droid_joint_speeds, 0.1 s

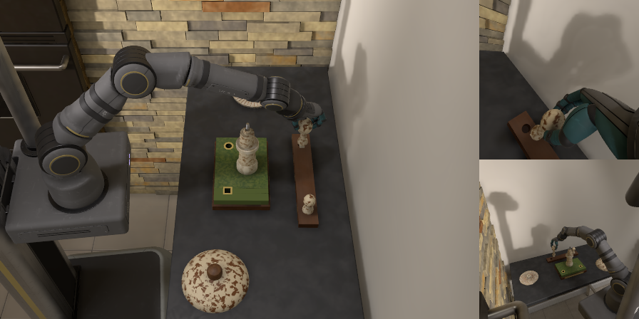R joints -15 41 -16 73 37 34 -24, 651 98 133, -2 17 -99, 99 14 0, 31, tips 12 16 104, 20 60 105, 6 60 105. Torso joints 531. Base. Camera 383 -779 1134, 7 61 -79, 99 -11 0

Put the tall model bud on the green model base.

[0.47, -0.48, 0.17, 0.62, 0.18, 0.00, -0.62, 0.80, 0.009, 0.020, -0.010, 0.000, -0.010, -0.010, 0.000, -0.010, -0.010, 0.000, 0.000, 0.000, 0.00]
